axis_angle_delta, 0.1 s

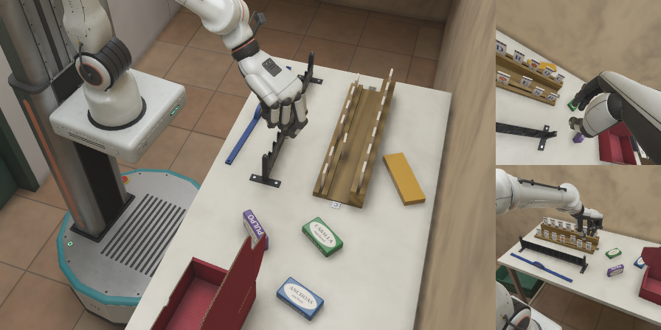R 579 0 222, 5 -10 -99, 99 -15 7, 27, tips 21 43 176, 33 90 178, 9 91 178, -14 57 94, -31 56 84. Base. Camera 934 -836 1118, -31 58 -75, 89 45 -2

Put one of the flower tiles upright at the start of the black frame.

position: 0.8 4.9 -1.1; rotation: -0.22 -0.10 0.97 8.3; gripper: 2.7; thumb: 0.0 0.0 0.0; index: 0.0 0.0 0.0; middle: 0.0 0.0 0.0; ring: 0.0 0.0 0.0; little: 0.1 -0.1 0.1
base: 0.0 0.0 0.0
